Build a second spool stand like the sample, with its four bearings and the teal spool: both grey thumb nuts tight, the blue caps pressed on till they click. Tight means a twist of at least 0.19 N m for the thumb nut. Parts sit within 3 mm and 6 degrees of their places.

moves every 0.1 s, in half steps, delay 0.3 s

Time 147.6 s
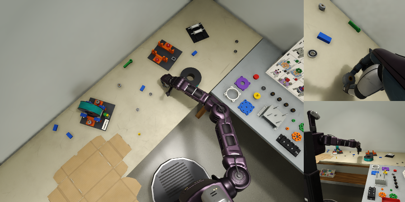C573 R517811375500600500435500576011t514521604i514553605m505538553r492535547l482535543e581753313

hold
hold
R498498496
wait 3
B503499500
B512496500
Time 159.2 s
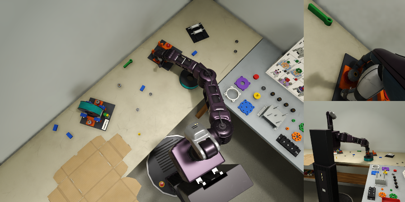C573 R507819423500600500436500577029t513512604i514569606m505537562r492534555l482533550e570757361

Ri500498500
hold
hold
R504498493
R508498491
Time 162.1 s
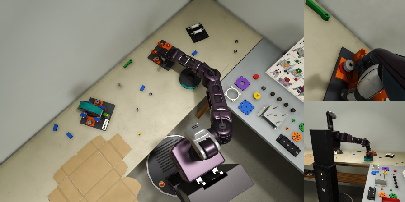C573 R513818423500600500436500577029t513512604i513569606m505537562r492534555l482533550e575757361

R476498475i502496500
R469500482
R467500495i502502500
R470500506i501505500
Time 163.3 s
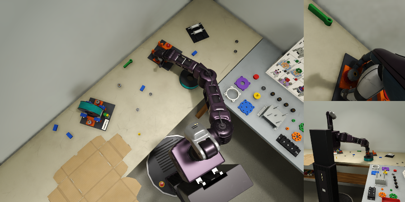C573 R508818423500600500436500577029t513512604i514570605m505537562r492534555l482533550e571757361

R516498479
R509498472i501497500
R498498470i501497500
R488498471
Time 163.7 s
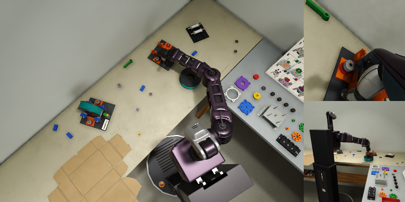C573 R513818422500600500436500577029t513512604i512569605m505537562r492534555l482533550e575756361

R476498475i502497500
R469500482
R467500495
R471500507i501505500
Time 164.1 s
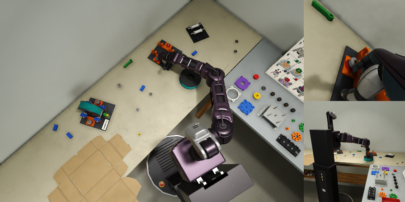C573 R513818418500600500437500577026t513512604i512564605m505537562r492534555l482533550e580756361

R480500520i500506500
R488500526i499508501
R500498529i499509501
R511498527i498508500
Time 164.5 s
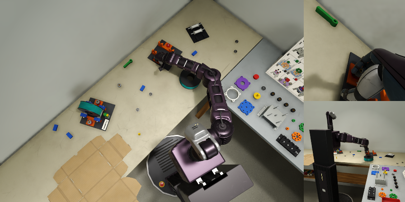C573 R507818417500600500436500577024t513512604i514560605m505537562r492534555l482533550e576757361

R523498520i498505500
R525498509i498501500
R526498498i500497500
R522498488i500496500
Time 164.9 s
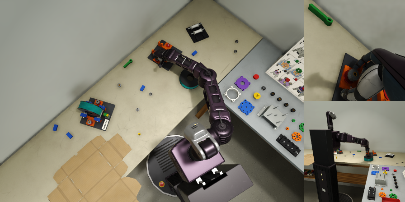C573 R508818423500600500436500577029t513512604i513570605m505537562r492534555l482533550e571757361

R518498480
R510498473i501496500
R498498470i501496500
R488498471
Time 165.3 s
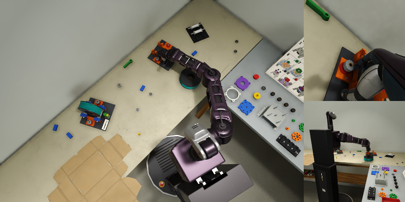C573 R513818422500600500436500577029t513512604i512570605m505537562r492534555l482533550e576757361

R476500475e494496501
R468500484
R468498498
R471500507i501505500
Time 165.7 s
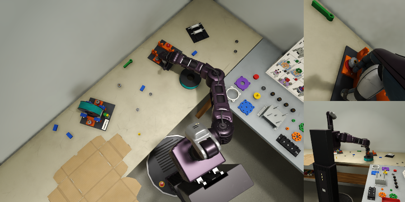C573 R513818417500600500437500577026t513512604i512564605m505537562r492534555l482533550e581757361

R480500520i500507500
R488500526i500508500
R500498529i499509500
R510498528i498508500
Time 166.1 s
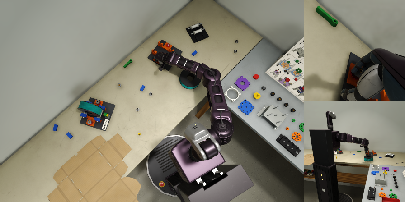C573 R508818417500600500436500577025t513512604i514561605m505537562r492534555l482533550e576756361

R507498522i498505500
R497498512i498501500
Ri500497500
Ri500496500
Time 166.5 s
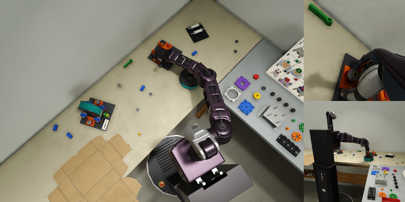C573 R507818422500600500436500577029t513512604i514570605m505537562r492534555l482533550e570757361

hold
hold
hold
R502498494i500499500
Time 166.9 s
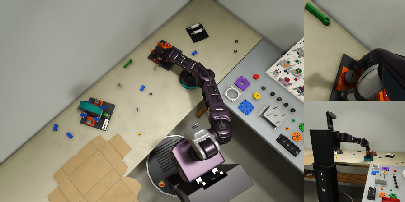C573 R507818424500600500436500577029t513512604i513569605m505537562r492534555l482533550e568757361

R508498491
R518500495
R522500500
R524498497
R522498488
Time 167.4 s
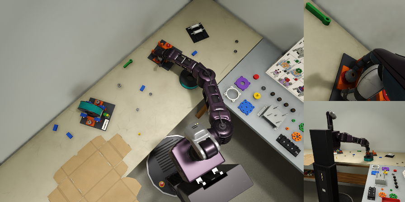C573 R508818423500600500436500577028t513512604i513567605m505537562r492534555l482533550e570757361

R519498479i501497500
R512498472
R498498470
R488498471i501497501
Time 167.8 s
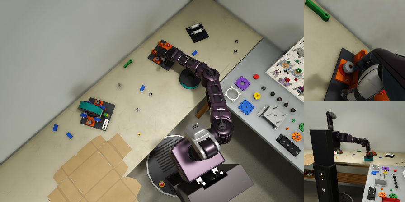C573 R512818423500600500436500577028t513512604i512568605m505537562r492534555l482533550e575757361

R476500475e493496503
R469500482
R467500495i501503500
R470500509i501506500
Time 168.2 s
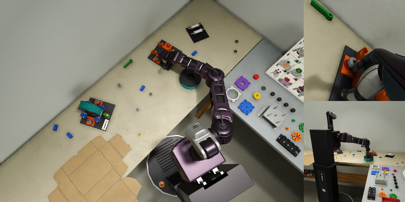C573 R514818419500600501437500577027t513512604i512566605m505537562r492534555l482533550e580757361

R480500520i500507500
R488500526i499509500
R501498527i499508500
R510498528i498508500
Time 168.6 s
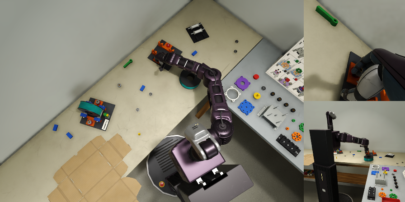C573 R508818417500600500436500577024t513512604i514560605m505537562r492534555l482533550e576756361

R507498522
R497498512i499500500
Ri500497500
Ri500496500
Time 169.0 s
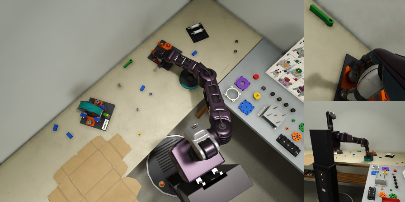C573 R507819422500600500436500577029t513512604i514570605m505537562r492534555l482533550e570757361

hold
hold
hold
R494498501t500505500i500495500
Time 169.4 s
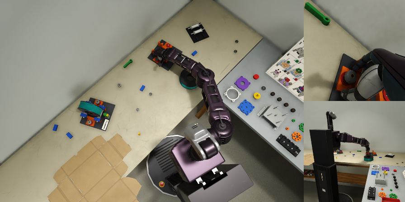C573 R507819424500600500436500577029t513512604i513569605m505537562r492534555l482533550e568757361

R491498506
Ri500495500
Rt500503500i500496500
Rt500508499i501492499m500500498r500500499l500500499
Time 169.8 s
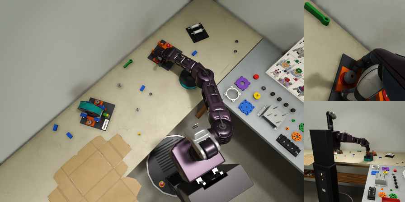C573 R507819424500600500436500577027t513512604i513566605m505537562r492534555l482533550e567757361

Rt500502500i500497500m499500500r499500500l500500501
Rt500499500i500502500m500500501r500500501
Rt500502500i500497500r500500501l500500501
Ri500496500
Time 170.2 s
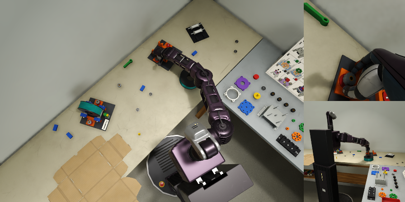C573 R506818425500600500436500577018t513518604i513560605m505537562r492534555l482533550e565757361

hold
Rt500504500i499500500
Rt500501500i500498499
Rt500506499i501492498m500500499r500500499l500500499
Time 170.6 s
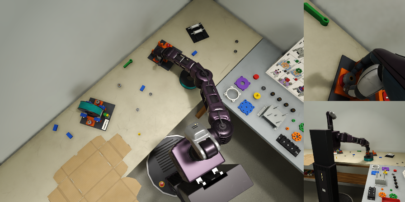C573 R506818425500600500436500577014t513521604i513557605m505537563r492534556l482533550e565757361

Rt501512497i502486496m500500497r500500497l500500498
Rt501514496i502485496l501500498
Rt501514496m500500497l501500498
Ri502486496m500500497r500500498l501500498
Rr500500498
Rm500500497r500500498l500500498
hold
Rm500500497r500500498l500500498
hold
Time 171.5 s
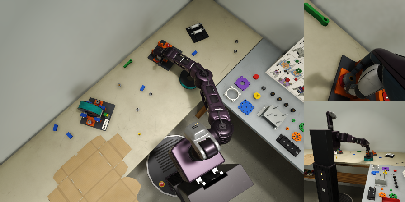C573 R506818425500600500436500577010t513523604i513555605m506537558r492534552l483533547e565757361

hold
Rm500501498r500501498l500501498
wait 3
Rr499501499l500501499
hold
hold
Rt501508498i501492498m500500501r500499501l500499501
Rt500496500i500504500m500500502r501499502l500499502
Rt498495500i501505500r501499503
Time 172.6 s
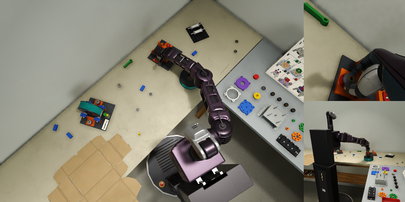C573 R506818425500600500436500577011t513523604i513555605m506538553r491535547l482535542e565757361

Rt493497500i506503500m500500502l501500502
Rt488501500i511498500m500500502r500500502
Rt486506500i513494500r500500502l501500502
Rt491508500i509493500m500500502
Rt500510500i502491499
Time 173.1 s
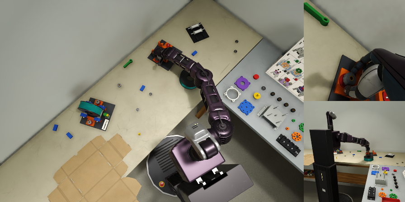C573 R506818425500600500436500577017t509519604i516559605m506538555r492534550l482534545e565757361

Rt509514499i495487497r500500501
Rt512515498i491484495
Rt513509499i492487496m500500501
R499498497t513509498i493488495l500499501
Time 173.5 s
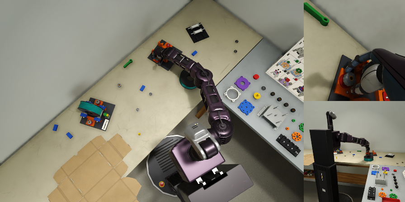C573 R506818425500600500436500577004t499528604i527551605m506538557r492534552l483534546e565757361

hold
Rt513511496i494487494
hold
Rt513513495i494486494r500500501
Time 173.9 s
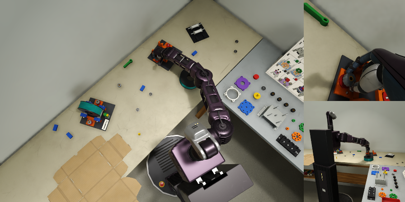C573 R506818425500600500436500577004t503528605i523552606m506538558r492534552l482533547e565757360

Ri495485494
Rt512515494
hold
Rt506498500i498502500
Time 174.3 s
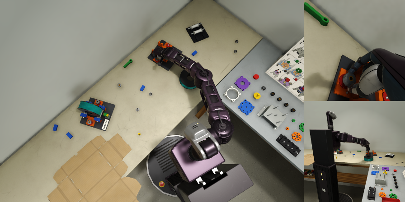C573 R506819425500600500436500577008t505526604i519553606m506538558r492534553l482533547e565757360

Rt505495500i499505500
Rt504495500i499505500
Rt498497500i503503500
Rt490500500i509500500
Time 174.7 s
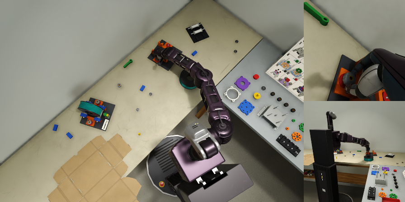C573 R506819426500600500436500577011t511523604i513555605m506538558r492534553l482533547e565757360

Rt485505500i513495500
Rt486507500i512493500
Rt494509500i505492499
Rt505513499i497488497
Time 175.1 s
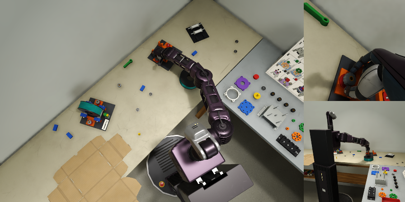C573 R506818425500600500436500577017t508519604i518559606m506538558r492534553l482533547e565757360

Rt512516498i492485495
Rt514510499
hold
Rt513509498i494488495
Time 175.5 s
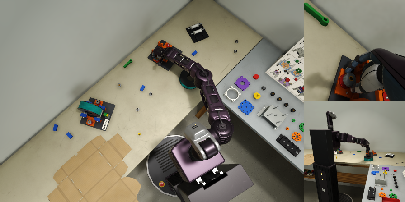C573 R506818425500600500436500577002t500529604i526550605m506538558r492534553l482533547e565757360

Rt513510497i493488495
Rt514511496i493487494
Rt514512495i493487494
Ri494486494
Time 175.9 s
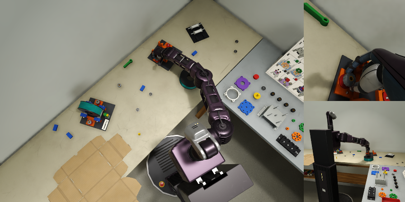C573 R506818425500600500436500577003t502529604i524551605m506538558r492534553l482533547e565757360

Rt514514495
hold
Rt508497500i497501500
Rt507495500i497504500
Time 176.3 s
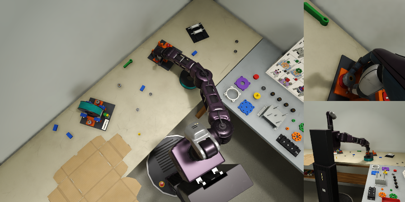C573 R506819426500600500436500577007t506526604i516554605m506538558r492534553l482533547e565757360

Rt507494500i498505500
R498498496t502496500i501504500
Rt493499500i507501500
Rt486503500i512497500
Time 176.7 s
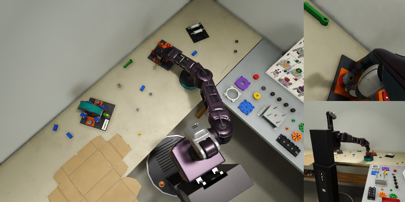C573 R506819425500600500436500577014t512521604i512557605m506538558r492534553l482533547e565757361

Rt485507500i514493500
Rt491508500i508492499
Rt501511500i500490498
Rt509514499i493486496
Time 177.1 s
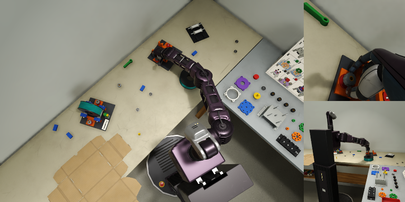C573 R506819425500600500436500577015t504520604i521558605m506538558r492534553l482533547e565757360

Rt513515498i492485495
Rt513509499i493488496
Rt513509498
Rt513509498
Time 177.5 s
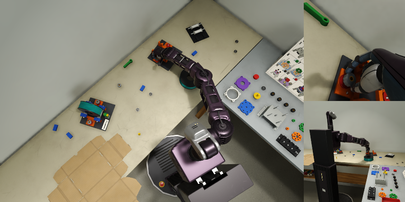C573 R506819425500600500436500577002t500529604i525550605m506538558r492534553l482533547e565757360

Rt514510496i494487494
Rt514511496i493487494
Rt515512496
Rt515512496i495486494
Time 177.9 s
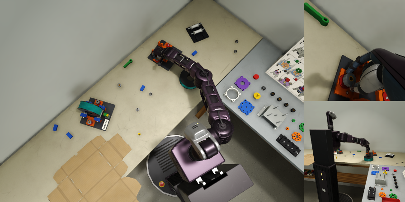C573 R506819425500600500436500577003t502529604i523551605m506538558r492534553l482533547e565757360

hold
Ri499485495
Rt510510497i500488496
Rt508499500i499498499
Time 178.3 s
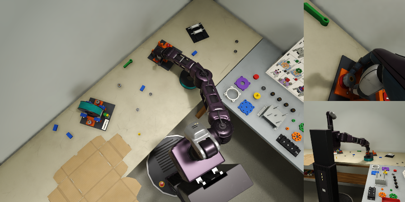C573 R506819426500600500436500577007t503526603i516554605m506538558r492534553l482533547e565757360

Rt508492501i498505500
Rt508492501i498506500
hold
Rt501498500
